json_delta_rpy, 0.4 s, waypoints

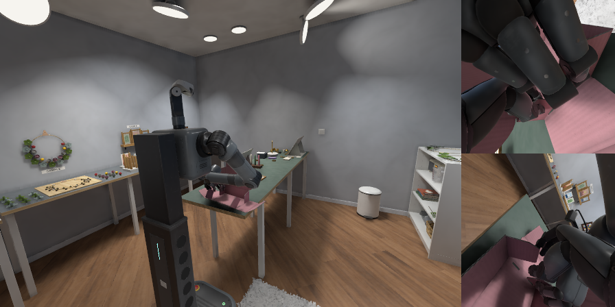R 427 150 85, 43 -3 -90, 9 100 1, 32, tips 17 23 123, 26 72 124, 6 71 125, -13 41 63. L 516 128 53, 39 -4 -92, 11 99 0, 0, tips 16 -38 123, 24 -52 124, 6 -51 124, -14 -43 57. Base. Camera -655 -731 649, 82 53 -20, 53 -85 -4

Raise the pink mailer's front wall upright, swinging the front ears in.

{"right": {"position": {"x": -19.7, "y": -12.4, "z": 46.9}, "rotation": {"roll": 0.4, "pitch": 5.3, "yaw": 0.1}, "grip": 0.35, "thumb": {"thumb_x": 0.0, "thumb_y": -1.3, "thumb_z": 0.0}, "index": {"index_x": 0.0, "index_y": 0.3, "index_z": 0.1}, "middle": {"middle_x": 0.0, "middle_y": 1.0, "middle_z": 0.0}, "ring": {"ring_x": -0.1, "ring_y": -0.6, "ring_z": 3.1}}, "left": {"position": {"x": -1.6, "y": 1.6, "z": -3.6}, "rotation": {"roll": 0.0, "pitch": 0.3, "yaw": 0.1}, "thumb": {"thumb_x": 8.1, "thumb_y": -30.6, "thumb_z": -15.1}, "index": {"index_x": -0.9, "index_y": 13.4, "index_z": -7.0}, "middle": {"middle_x": 0.0, "middle_y": 14.4, "middle_z": -7.9}, "ring": {"ring_x": 0.1, "ring_y": 0.4, "ring_z": 0.0}}}
